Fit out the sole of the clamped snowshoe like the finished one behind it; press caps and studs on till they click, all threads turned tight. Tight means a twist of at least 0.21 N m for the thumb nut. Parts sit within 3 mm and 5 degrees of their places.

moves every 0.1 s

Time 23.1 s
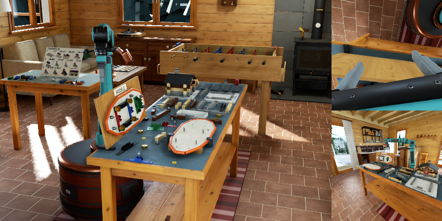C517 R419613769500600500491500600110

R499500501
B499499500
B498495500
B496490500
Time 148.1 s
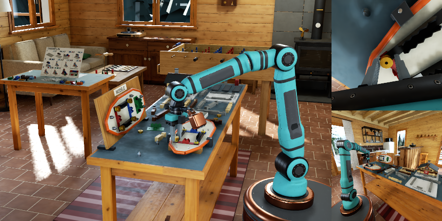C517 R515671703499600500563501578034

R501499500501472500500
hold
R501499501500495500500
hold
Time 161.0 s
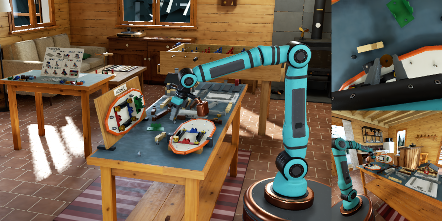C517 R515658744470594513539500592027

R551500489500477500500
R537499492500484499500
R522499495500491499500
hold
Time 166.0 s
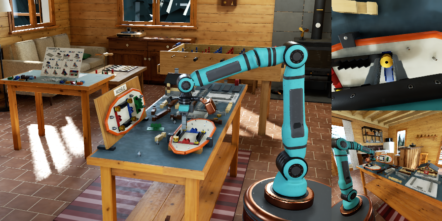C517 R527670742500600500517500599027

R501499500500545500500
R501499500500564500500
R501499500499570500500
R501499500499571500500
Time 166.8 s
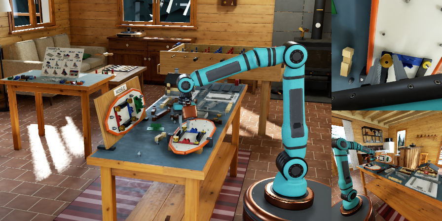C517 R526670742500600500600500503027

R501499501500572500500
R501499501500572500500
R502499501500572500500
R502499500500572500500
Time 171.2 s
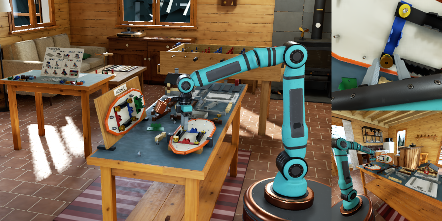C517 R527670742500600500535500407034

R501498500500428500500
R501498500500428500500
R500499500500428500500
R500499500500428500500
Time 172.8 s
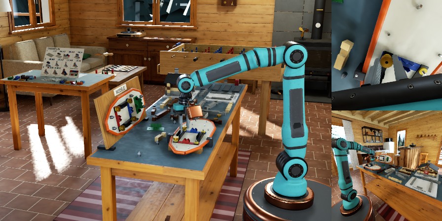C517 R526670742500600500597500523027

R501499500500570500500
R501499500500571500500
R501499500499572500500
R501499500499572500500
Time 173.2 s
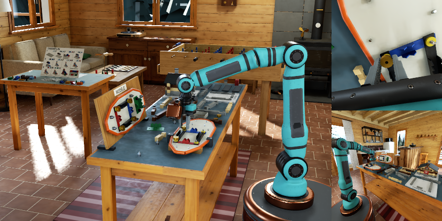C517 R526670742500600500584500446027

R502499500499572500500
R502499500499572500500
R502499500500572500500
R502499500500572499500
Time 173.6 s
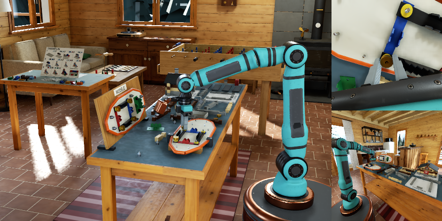C517 R526670742499600500529500404027

R502499500500572499500
R502499500499572499500
R502499500500572500500
R502499500500571500500
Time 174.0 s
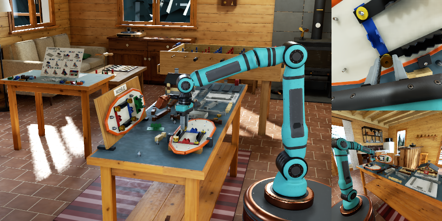C517 R526670742500600500443500418027

R502499500500571500500
R502499500500572500500
R502499500500572500500
R501499500500572500500
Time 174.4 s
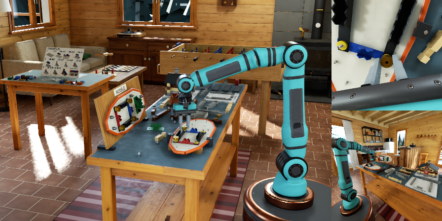C517 R526670742500600500401500484027

R501499500499572500500
R501499500499572500500
R501499500499572500500
R501499500500572499500
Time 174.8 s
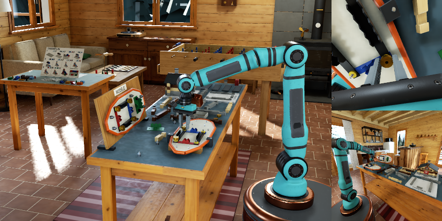C517 R526670742499600500420499560027

R501499500500571499500
R501499500499558499500
R501499500499542499510
R501499500499523500507
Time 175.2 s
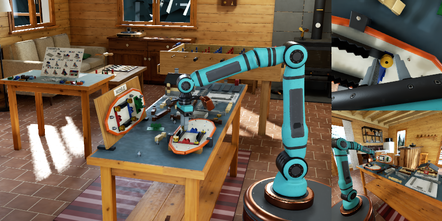C517 R527670742500600500470500595036

R501499500499511500500
hold
R501499500500499500500
R501499500500482500500
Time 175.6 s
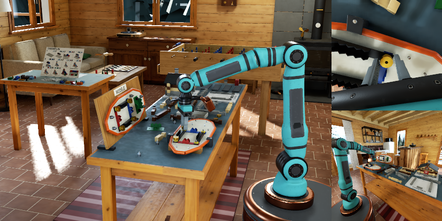C517 R527670742500600500475500597034

R501499500500460500500
R501498500500441500500
R501498500501432500500
R501499499501429500500
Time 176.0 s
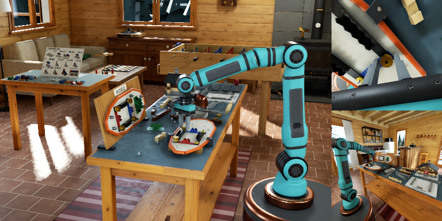C517 R527670742500600500423500564034

R501499499501428501500
R501499500500428501500
R501499500500428501500
R501499500500428500500
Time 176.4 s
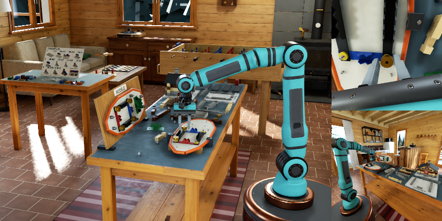C517 R527670742500600500400500499034

R501499500500428500500
R501499500500428501500
R501498500500428501500
R501498500500429501500
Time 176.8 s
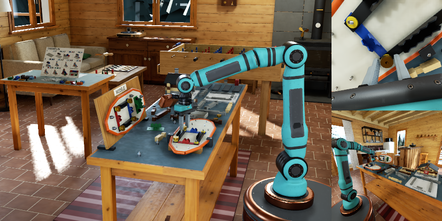C517 R527670742500600500439500421034

R501499500500429501500
R501499500500429500500
R501499500500428500500
R501499500500428500500
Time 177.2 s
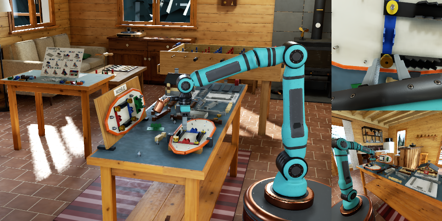C517 R527670742500600500514500401034

R501499500500428500500
R501499500499428500500
R501499500499428500500
R501499500499428500500
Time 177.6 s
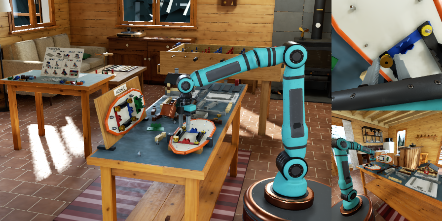C517 R527670742500600500575500434034

R501499500500428500500
R501499500500428500500
R501499500500429500500
R500499500500439500500
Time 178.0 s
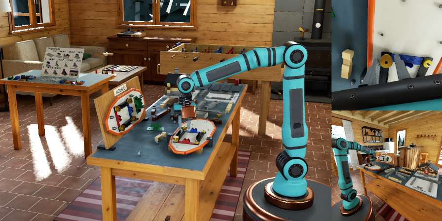C517 R527670742500600500600500508034

R500498500500455500466
R501498500500473500500
R501499500500487500500
hold
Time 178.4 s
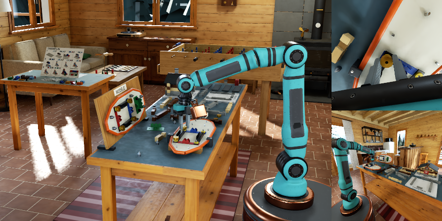C517 R526670742500600500588500548026

hold
hold
R501499500500504500500
R501499500500522500500
R501499500500544500500
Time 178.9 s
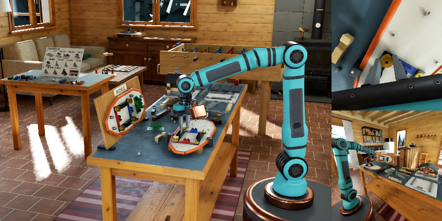C517 R526670742500600500590500543026

R501499500500561500500
R501499500500569500500
R501499500500571500500
R501499500499572500500
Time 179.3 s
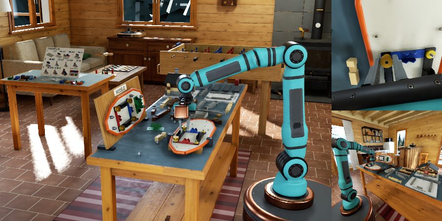C517 R526670742500600500599500484026

R501499500499572500500
R502499500499572500500
R502499500500572500500
R502499500500572500500
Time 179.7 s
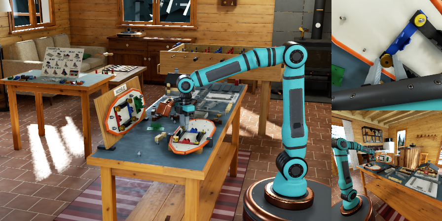C517 R526670742500600500548500412026

R502499500500572500500
R502499500500572500500
R502499500500572500500
R502499500499571500500
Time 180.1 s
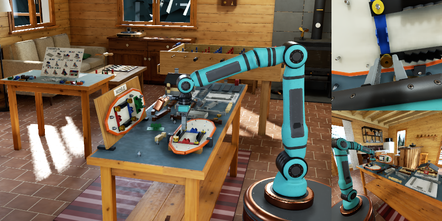C517 R526671742500600500480500402026

R502499500499571500500
R502499500499572500500
R502499500500572499500
R502499500500572499500
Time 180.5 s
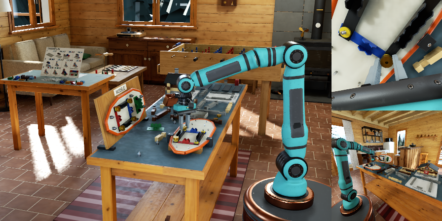C517 R526671742499600500416499446026

R501499500500572499500
R501499500500572499500
R501499500499572499500
R501499500499572499500
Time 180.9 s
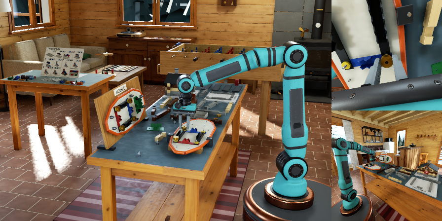C517 R526671742499600500403499523026

R501499500499572499500
R501499500499571499500
R501499500499558499500
R501499500499542499510
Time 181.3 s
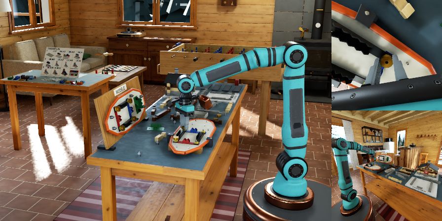C517 R526671742500600500456500590026

R501499500499523500508
R501499500500511500500
hold
R501499499500499500500
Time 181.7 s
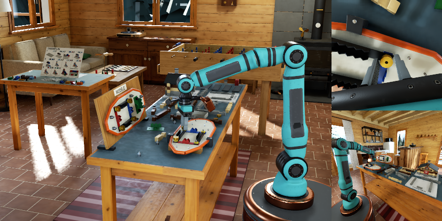C517 R527671742500600500475500597034

R501499500500482500500
R501499500500460500500
R501498500500441500500
R501498500500432500500
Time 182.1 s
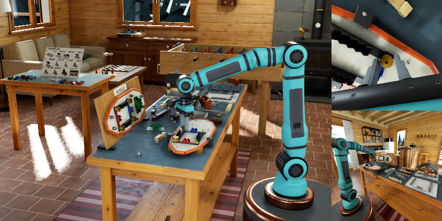C517 R527671742500600500445500584034

R501499500500429500500
R501499500500428500500
R501499500500428501500
R501499500500428501500
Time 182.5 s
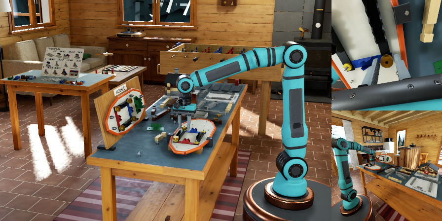C517 R526671742500600499402501519034

R501499500500428501500
R501499500500428501500
R501499500500428501500
R501498500500429501500
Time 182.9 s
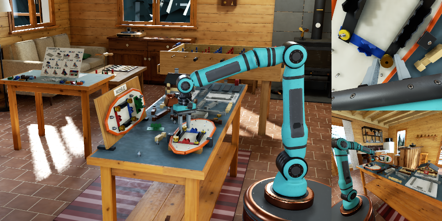C517 R526671742500600499418500443034

R501498500500429501500
R501499500500428501500
R501499500500428501500
R501499500500428501500
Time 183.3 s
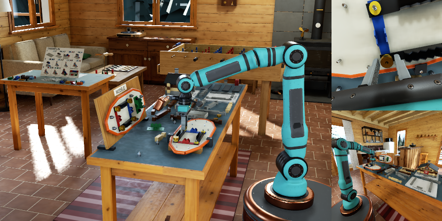C517 R527671742500600500474500403034

R501499500500428500500
R501499500500428500500
R501499500500428500500
R501499500500429500500
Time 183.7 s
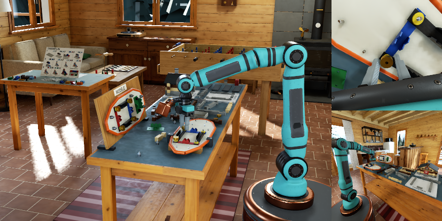C517 R527671742500600500560500420034

R501499500500429500500
R501499500500428500500
R501499500500428500500
R501498500500428500500
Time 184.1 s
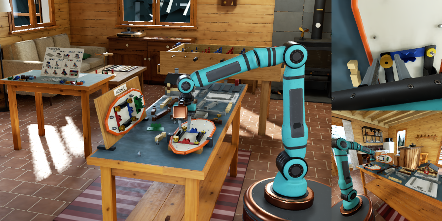C517 R527671742500600500599500488034

R501498500500439500500
R500499500500455500466
R500499500500473500500
hold
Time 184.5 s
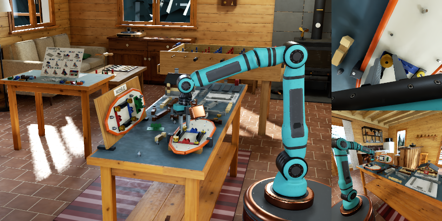C517 R526670742499600500590501544026

hold
hold
hold
R501499500500504500500
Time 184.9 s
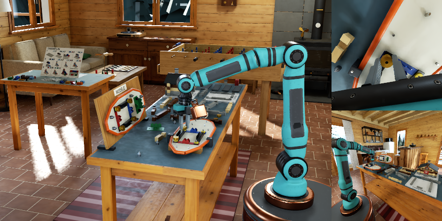C517 R526670742499600500588501548025

R501499500500523500500
R501499500500546499500
R501499500500564499500
R501499500499572499500
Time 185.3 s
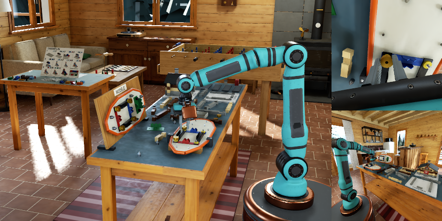C517 R526671742500600500600500501025

R501499500499574500500
R501499500499575500500
R501499500500575500500
R501499500500575500500
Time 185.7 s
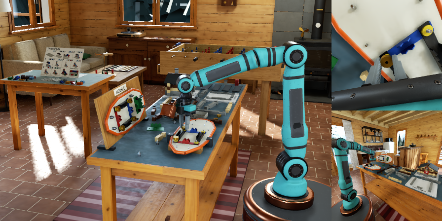C517 R526671742500600500568500427025

R501499500500575500500
R501499500500575500500
R501499500500575500500
R501499500499575500500
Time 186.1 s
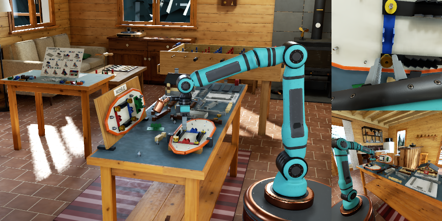C517 R526671742500600500491500400025

R501499500499575500500
R501499500499575500500
R501499500500575500500
R501499500500574500500
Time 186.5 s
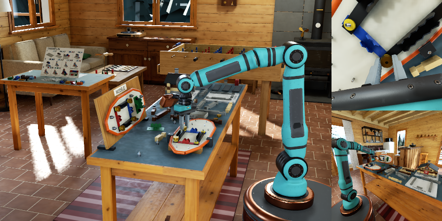C517 R526671742500600500427500432025

R501499500500568500500
R501499500500559500500
R501499500500550500500
R501499500500542500500
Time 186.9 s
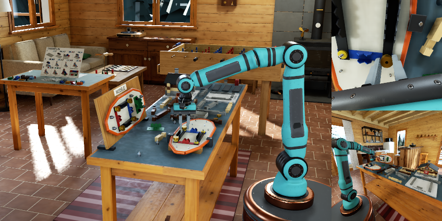C517 R526671742500600500400500495025

R501499500500532500500
R501499500500498500500
hold
hold
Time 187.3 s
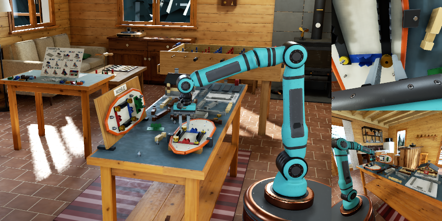C517 R526671742500600500400500508025

hold
hold
R501499500500498500511
hold
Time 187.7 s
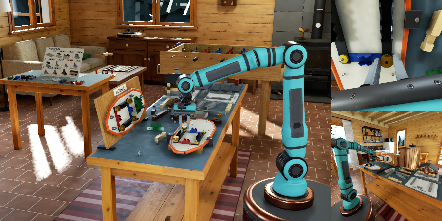C517 R526671742500600500400500506036

hold
hold
R501498500
R501490500
R501480501500499500500
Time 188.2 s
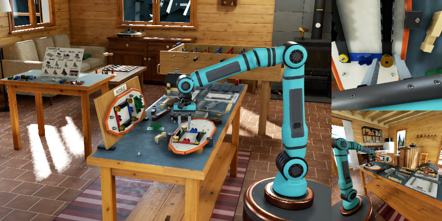C517 R526670742500600500400500504036

R506474509500495500500
R513474520500490501500
R524481537500480500500
R534487552500470500500
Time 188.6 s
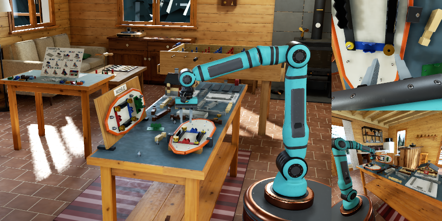C517 R529663745500600500400500498036

R540493564500462500500
R544496570500456500500
R546499572501452500500
R546499572501449500500
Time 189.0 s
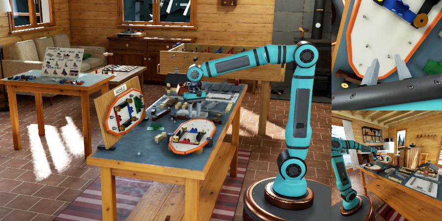C517 R541661765500600499409500458036

R546499573501448501500
R546499573501447501500
R547499573501447500500
R547499573501446500500
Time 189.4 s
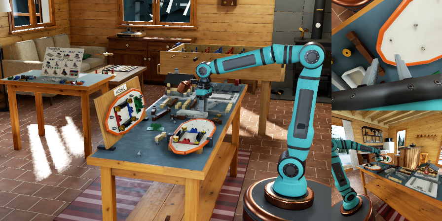C517 R556661791499600499454499411036

R547499573501447500500
R546500573501448500500
R544502570501452500500
R542506567502456500500
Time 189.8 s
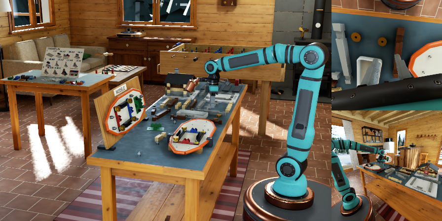C517 R571661815499600499510499401036

R536513557501463500500
R529521545501469499500
R519525530501477499500
R511526517501483499500
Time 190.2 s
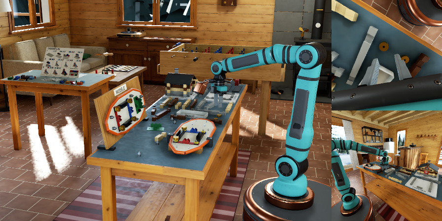C517 R580667831499600499546500411036

R506519508501489500500
hold
hold
R501500499
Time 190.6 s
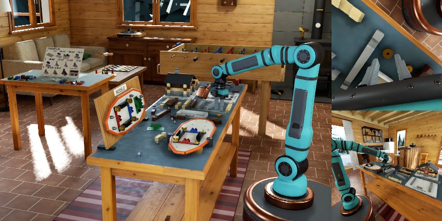C517 R582672833500600500554500416036

hold
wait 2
R502509499
R504520498500501499500
R504527498
